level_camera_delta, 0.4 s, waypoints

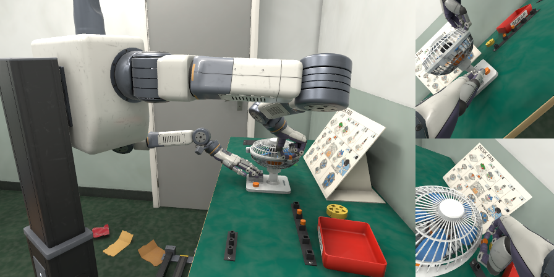R 278 344 887, 7 100 3, 95 -8 29, 2, tips 18 34 106, 18 58 108, 7 45 63, -10 43 56, -22 42 51. L 101 484 1018, 18 98 -4, -94 18 30, 30, tips 56 -104 74, 27 -143 97, 4 -155 100, -18 -145 97, -40 -122 85. Base. Camera 1356, 0 29 96, 100 1 0

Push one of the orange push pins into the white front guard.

R504502501499500501507t500496501i500505500m500500500r500500500l500500500 L491531503503501518485t500500500i500511511m502531524r501506506l500499500 B500500500
